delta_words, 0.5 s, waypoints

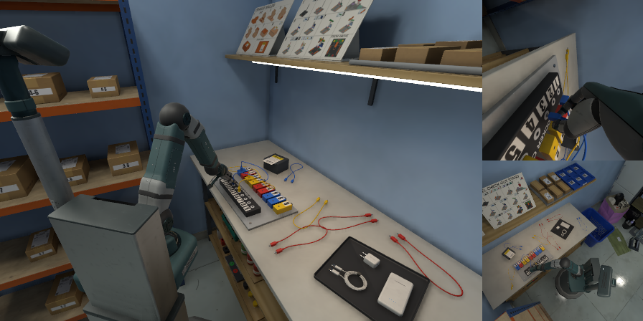R -59 670 1100, 63 74 22, -32 0 95, 0, tips 15 38 124, 17 59 125, 7 45 63. Base. Camera 742, -1 45 89, 100 3 0

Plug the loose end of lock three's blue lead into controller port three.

R left 1 down 2 near 2 tipaway 0t504524489i503474487m500500500
